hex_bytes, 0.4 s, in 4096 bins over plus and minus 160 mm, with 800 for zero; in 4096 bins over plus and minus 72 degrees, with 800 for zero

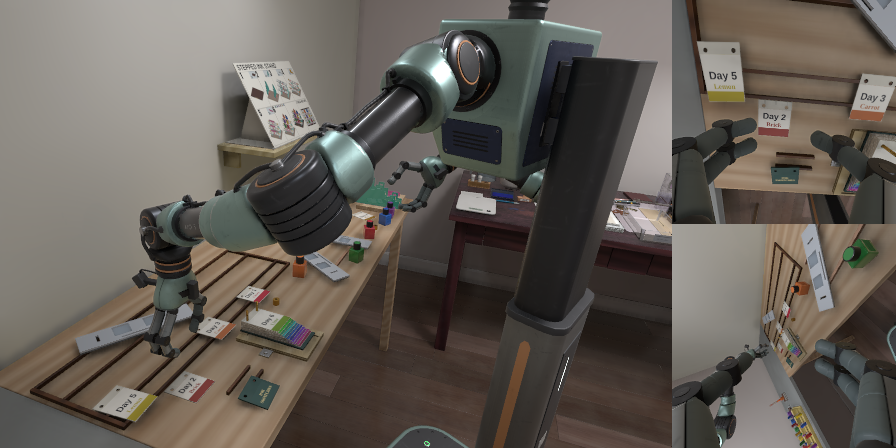R 186 364 1098, -80 50 -32, 50 86 9, 67, tips 0 -43 142, 12 41 143, -12 41 143. L -260 524 658, 1 100 0, 30 -1 95, 55, tips 0 36 136, 12 -36 137, -12 -36 137. Base. Camera 615, 2 39 92, 100 -5 0

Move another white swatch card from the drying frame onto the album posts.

8008008008008008007838008008008008008008008008009E64488DD8058007CF8D4800800800800800800800800800800800800
